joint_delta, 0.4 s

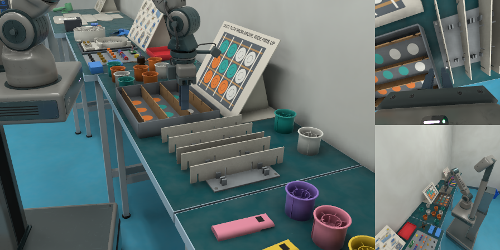R joints 8 35 -16 110 15 37 -39, 508 -170 855, 0 0 -100, 9 -100 0, 18. Torso joints 494. Base. Camera 423 -1113 1236, 9 90 -43, 99 -10 -1

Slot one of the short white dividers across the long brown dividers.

R553529529446477516400500 B500500500
